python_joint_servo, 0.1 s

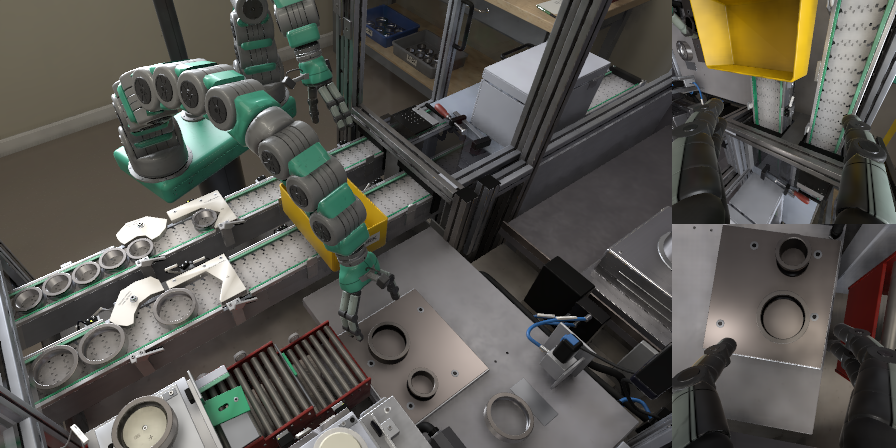R joints 21 17 -13 12 16 17 92, 864 -269 89, 44 -4 -90, -10 -100 -1, 107, tips 0 -63 146, 12 62 147, -12 61 147. L joints -32 0 4 28 -22 16 25, 521 5 257, 44 -10 -89, -85 27 -45, 126, tips 0 75 146, 12 -74 147, -12 -74 147. Camera 1103 -694 929, -41 51 -76, 78 62 0
right.servo_j([0.375, 0.296, -0.230, 0.216, 0.286, 0.297, 1.598])
right.gripper.move(0.107)
right.move_thumb(0.000, -0.063, 0.146)
right.move_index(0.012, 0.062, 0.147)
right.move_middle(-0.012, 0.061, 0.147)
left.servo_j([-0.553, -0.009, 0.073, 0.481, -0.387, 0.273, 0.433])
left.gripper.move(0.126)
left.move_thumb(0.000, 0.075, 0.146)
left.move_index(0.012, -0.074, 0.147)
left.move_middle(-0.012, -0.074, 0.147)

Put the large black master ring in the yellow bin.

right.servo_j([0.382, 0.310, -0.234, 0.208, 0.267, 0.289, 1.606])
right.gripper.move(0.108)
right.move_index(0.012, 0.062, 0.146)
right.move_middle(-0.012, 0.062, 0.147)
left.servo_j([-0.553, -0.008, 0.074, 0.480, -0.388, 0.275, 0.431])
left.move_thumb(0.000, 0.075, 0.145)
left.move_middle(-0.012, -0.073, 0.147)
